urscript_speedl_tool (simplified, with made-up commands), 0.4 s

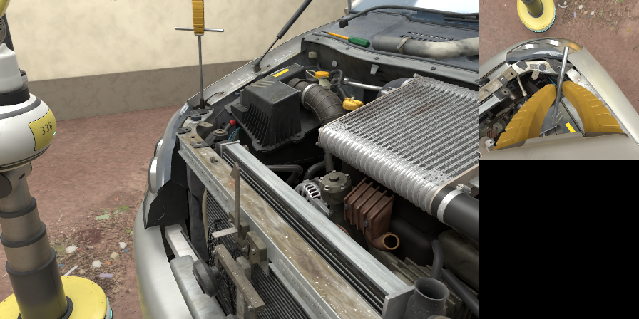R -129 192 1350, 0 100 0, -4 0 100, 13. Camera 1480, 0 43 90, 100 0 0

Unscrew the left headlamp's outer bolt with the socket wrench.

speedl(in_tool([0.001, 0.000, -0.058, 0.00, 0.00, 1.13]), a=5)
rq_move(107)
